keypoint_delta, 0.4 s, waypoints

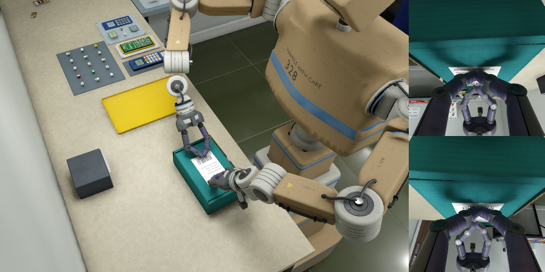R 6 969 708, 33 76 -56, 85 1 52, 0, tips 0 -3 145, 0 8 146. L 57 970 620, -34 76 56, -86 -1 -51, 0, tips 0 5 144, 0 -5 146. Base. Camera 1053, 1 78 63, 100 -2 0

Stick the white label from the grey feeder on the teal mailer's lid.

R500497501499502502499502501t500500499i500494496 L500497500498501495506501500t500487492i500522484 B500500500
